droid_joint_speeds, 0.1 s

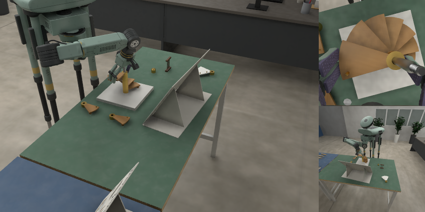R joints 44 110 -76 127 -45 96 71, 464 125 141, -37 -9 -93, -25 97 0, 104. Torso joints 613. Base. Camera 1691 -551 947, -65 49 -58, 60 80 1

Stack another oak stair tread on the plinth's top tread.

[0.00, -0.01, -0.01, 0.01, 0.00, 0.00, -0.01, 0.00, 0.000, 0.000, 0.000, 0.00]
